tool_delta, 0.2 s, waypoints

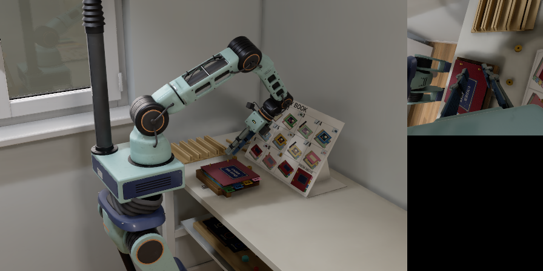R 106 852 1959, -64 77 4, 47 34 81, 40. Base. Camera 954, 0 37 93, 100 1 0

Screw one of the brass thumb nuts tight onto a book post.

R524542502496471467500 B500500500
